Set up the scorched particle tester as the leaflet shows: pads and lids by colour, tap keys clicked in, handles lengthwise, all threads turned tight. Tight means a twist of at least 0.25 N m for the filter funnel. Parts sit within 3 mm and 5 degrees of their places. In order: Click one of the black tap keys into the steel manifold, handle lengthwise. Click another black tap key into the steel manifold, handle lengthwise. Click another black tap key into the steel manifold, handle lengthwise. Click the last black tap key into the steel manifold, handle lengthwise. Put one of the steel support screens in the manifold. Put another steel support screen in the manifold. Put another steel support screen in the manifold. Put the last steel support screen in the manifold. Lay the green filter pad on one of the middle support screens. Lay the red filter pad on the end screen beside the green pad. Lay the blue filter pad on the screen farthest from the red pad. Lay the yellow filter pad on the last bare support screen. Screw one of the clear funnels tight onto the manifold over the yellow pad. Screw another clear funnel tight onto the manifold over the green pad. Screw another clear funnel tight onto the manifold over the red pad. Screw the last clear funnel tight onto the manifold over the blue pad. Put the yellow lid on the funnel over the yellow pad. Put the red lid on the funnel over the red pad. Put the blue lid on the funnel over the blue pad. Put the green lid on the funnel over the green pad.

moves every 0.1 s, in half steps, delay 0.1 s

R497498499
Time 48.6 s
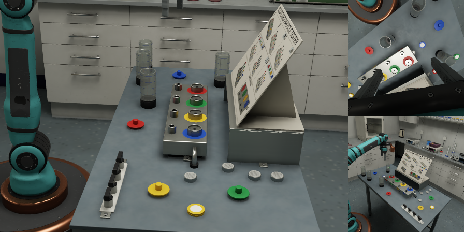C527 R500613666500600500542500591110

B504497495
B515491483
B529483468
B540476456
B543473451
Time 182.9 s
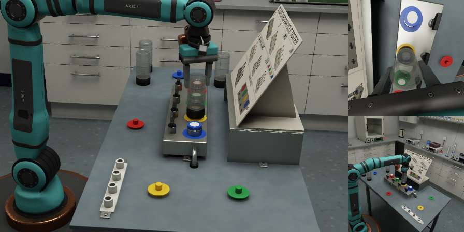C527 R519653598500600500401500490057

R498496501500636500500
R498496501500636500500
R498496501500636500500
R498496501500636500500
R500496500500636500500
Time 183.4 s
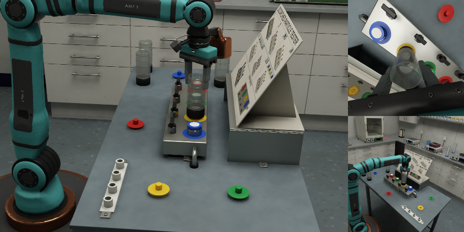C527 R519654598500600500441500581057

R500496500500636500500
R500496500500634500500
R500496500500634500500
R500496500500636500500
R500496500500636500500
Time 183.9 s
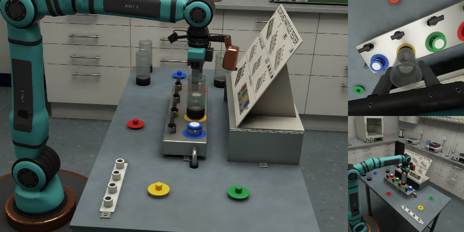C527 R519654598500600500540500592057

R500496500500636500500
R500496500500636500500
R500496500500636500500
R500496500500636500500
R498496501500634500500
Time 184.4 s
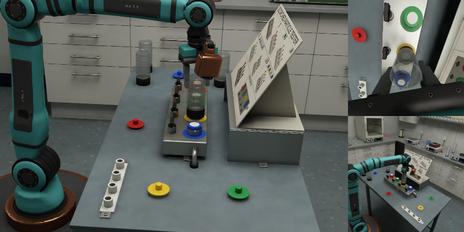C527 R519654598500600500599500511057

R498496501500634500500
R498496501500636500500
R498496501500636500500
R498496501500636500500
R498496501500622500500
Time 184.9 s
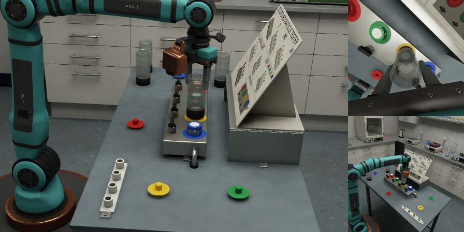C527 R519654598500600500559500419057

R498496501500602500500
R498496501500570500500
hold
R498496501500514500500
hold
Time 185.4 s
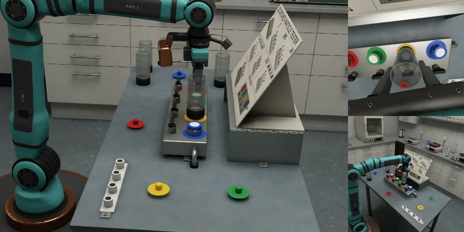C527 R519654598500600500503500400057

hold
hold
R498496501500498500514
hold
hold
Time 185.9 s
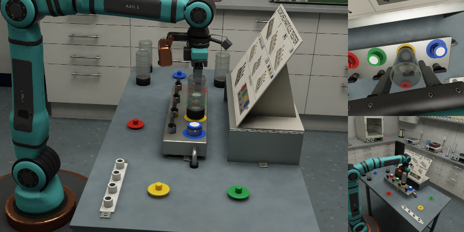C527 R519654598500600500502500400071

hold
R497498499500476500500
R497498499500434500500
R497498499500394500500
R498498501500374500500
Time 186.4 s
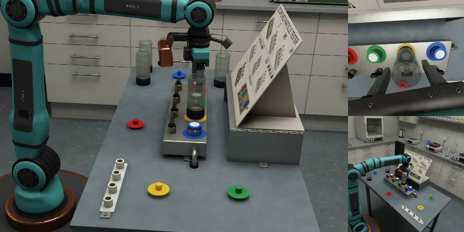C527 R519654598499600500526500403071

R498496501500366500500
R498496501500366500500
R496498499500364500500
R496498499499364498500
R496498501499364498500
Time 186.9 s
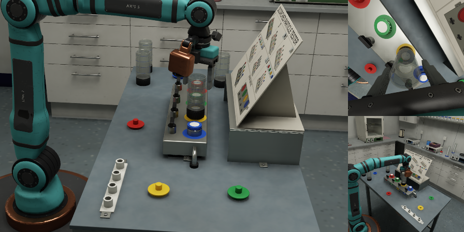C527 R520654598499600500596501472071

R498496501499366498500
R498498501500366500500
R497498499500364500500
R497498499500364500500
R497496499502364499500
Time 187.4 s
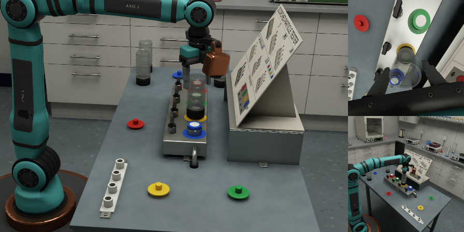C527 R520654598500600499572501569071

R498496501502364499500
R498498501502364499500
R496498501500366500500
R496498499500366500500
R497496499500366500500
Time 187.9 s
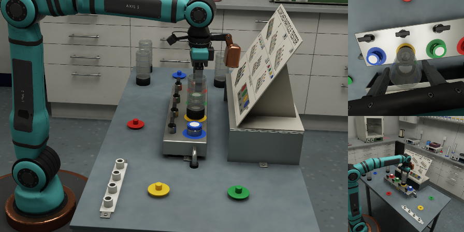C527 R519654598500600500477500597071

R497498499502364499500
R497498499502364499500
R497498499500364500500
R498496501500364500500
R498498501500364500500
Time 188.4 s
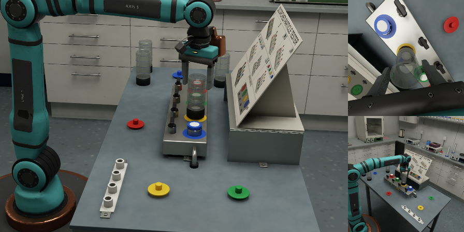C527 R519654598500600500404500529071

R498498501501366502500
R497498499501366502500
R497496499500366500500
R497496499500368500500
R496496501500394500500
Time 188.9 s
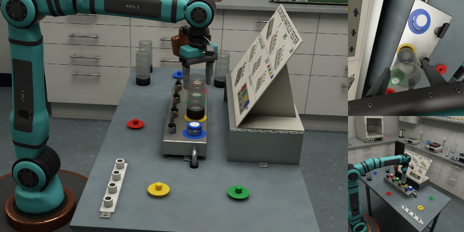C527 R520654598500600500427500432071

R498498501500436500500
hold
hold
hold
hold
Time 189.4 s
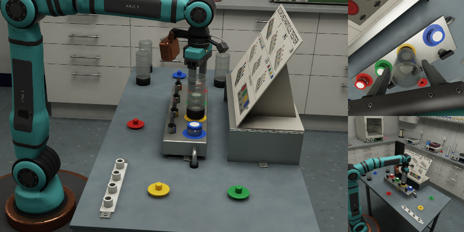C527 R519654598500600500458500409071

R496498501500500500460
R496498501500500500460
R497498499500500500460
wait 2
R498496501500500500460
R498496501500500500490
R498496501500500500490
R498496501500514500490
R498498501500538500500
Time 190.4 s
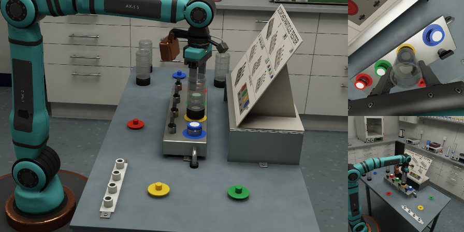C527 R519654598500600500457500410057

R498498501500572500500
R498498501500602500500
R498498501500624500500
R498498501500632500500
R498498501500634500500
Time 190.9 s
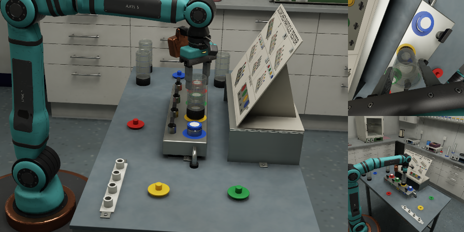C527 R519654597500600500410500456057

R499498503500634500500
R499498503500636500500
R499498503500636500500
R499498503500636500500
R501498502500636500500
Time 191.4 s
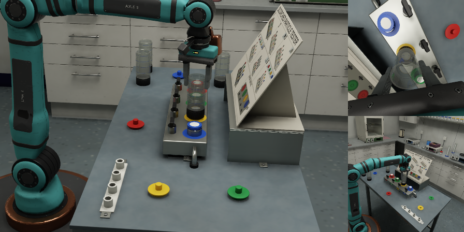C527 R519654597500600500417500555057

R501496502500636500500
R500496500500636500500
R500496500500636500500
R500496500500636500500
R500496500500634500500
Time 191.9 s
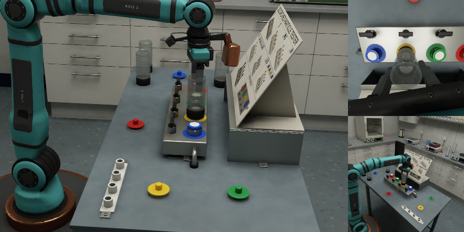C527 R519654598500600500506500600057

R500496500500634500500
R500496500500636500500
R500496500500636500500
R500496500500622500500
R500496500500600500500
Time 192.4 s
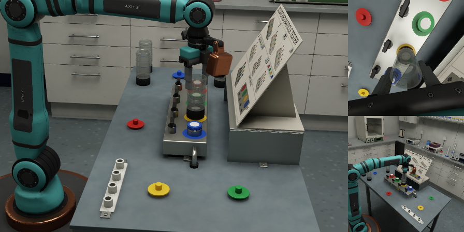C527 R519654598500600500589500545057

R500496500500578500500
R500496500500568500500
R499496498500566500500
R499496498500568500500
R499496498500558500500
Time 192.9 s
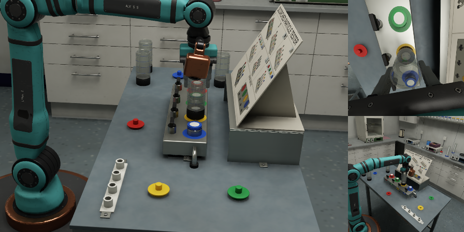C527 R519654598500600500599500490057

R498496501500540500500
hold
hold
hold
R498498501500504500520
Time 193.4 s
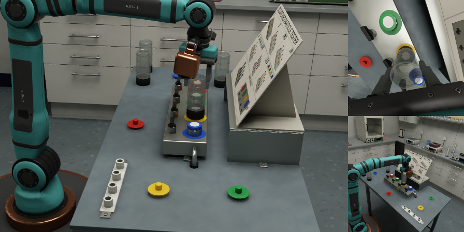C527 R519654598500600500595500470058

hold
hold
hold
R497494499
R497478499
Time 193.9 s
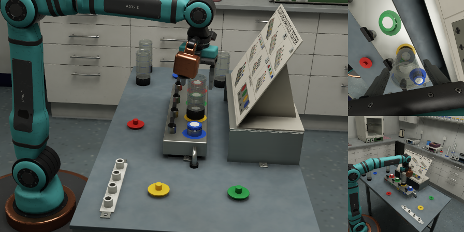C527 R519654598500600500595500469078

R498462501
R499444503
R499438509500498500500
R507442531500492500500
R515456558500486500500
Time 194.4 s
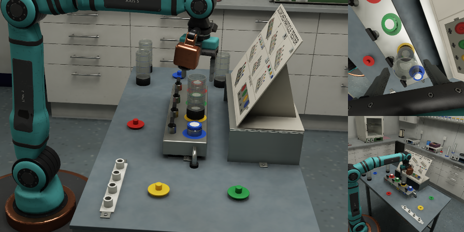C527 R520645599500600500595500469078

R525470591500474500500
R531480610500462500500
R534488624500456500500
R535492626500454500500
R536496627502454499500
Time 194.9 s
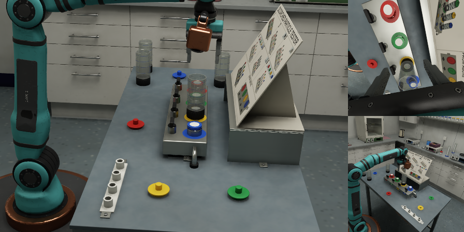C527 R526639620500600499600500493078

R536498627502454499500
R538502627502454499500
R536504627502452499500
R535504626502452499500
R535506626502454499500
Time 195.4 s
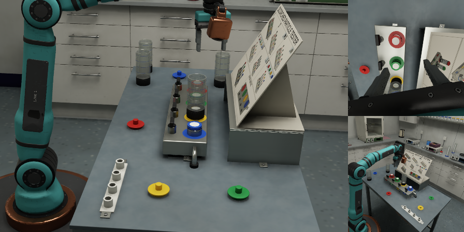C527 R535640648500600499596500528078

R535508626502454499500
R536512627502454499500
R536516627502454499500
R537520625502454499500
R536526621502454499500
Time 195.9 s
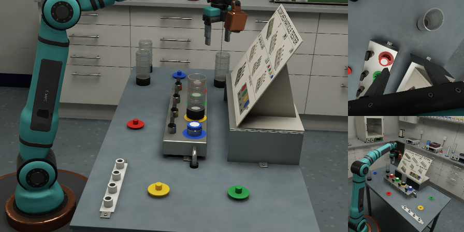C527 R543642676500600499580501560078

R534534617502454499500
R529544602502460499500
R524552583502468499500
R513552553502480499500
R506546528
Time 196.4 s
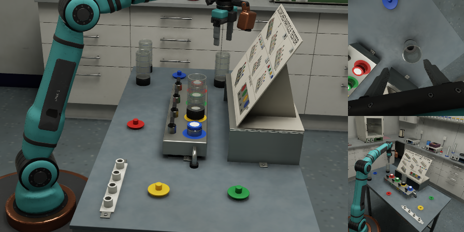C527 R550652699500600499558500581078

R500530511502496499500
hold
hold
R498498501500500500500
hold
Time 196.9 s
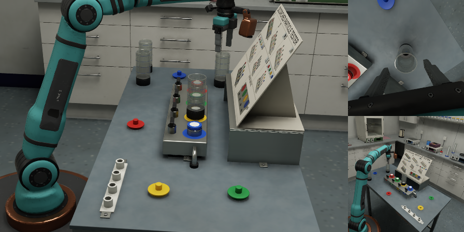C527 R550657702500600500556500583078

R498500501
R497514499
R497530499
R497540499
R497540499
